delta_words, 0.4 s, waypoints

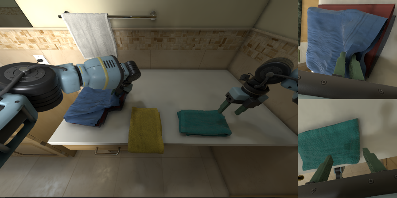R 371 367 279, -8 100 0, 100 8 -6, 71. L -206 400 436, -61 78 13, 79 61 0, 11. Base. Head 0 46. Camera 1259, 0 72 70, 100 0 0

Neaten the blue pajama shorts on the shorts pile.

R right 0 L down 5 close 5
